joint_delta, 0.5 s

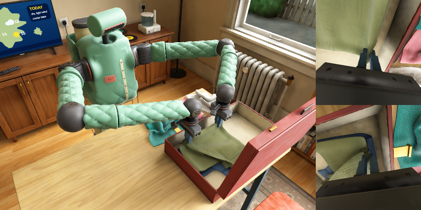R joints 103 18 -101 96 -78 82 -14, 739 94 77, 0 0 -100, -100 1 0, 9. L joints 102 55 -100 107 97 -89 -39, 738 305 75, 0 0 -100, -100 0 0, 10. Torso joints 455. Base. Camera 1303 -478 939, -64 44 -63, 56 83 1

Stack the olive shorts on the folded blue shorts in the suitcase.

R489500494506491493504497 L486504498507489511503496
